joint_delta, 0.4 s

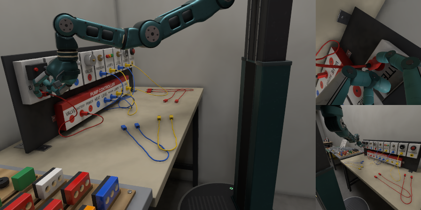R joints -28 62 44 -4 -102 43, 701 242 199, 68 -19 -70, 68 -20 71, 35, tips 0 27 114, 21 12 152, -22 13 152. Torso joints 673. Base. Camera 312 962 372, 3 -95 -30, -100 -1 -5

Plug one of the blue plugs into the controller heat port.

R496490524499486503498t500500499i499499500m501500501 B500500500
